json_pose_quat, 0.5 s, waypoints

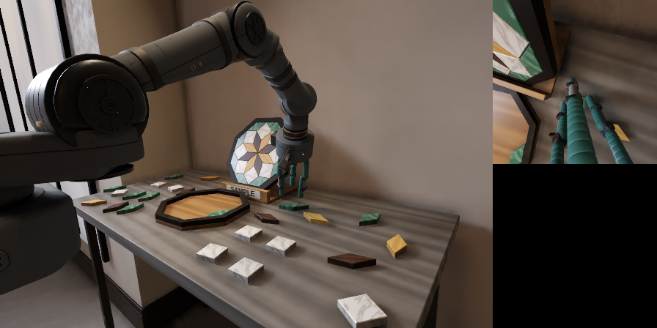R 745 10 56, 32 30 -90, 84 -52 12, 50. Base. Camera 71 -458 317, 70 68 -21, 69 -72 -6
{"arm": {"position": [0.745, 0.010, 0.056], "rotation": [0.053, -0.844, -0.486, -0.219], "gripper": 0.050}, "base": [0.000, 0.000, 0.000]}

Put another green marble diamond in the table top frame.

{"arm": {"position": [0.734, 0.001, 0.056], "rotation": [0.053, -0.961, -0.253, -0.098], "gripper": 0.056}}
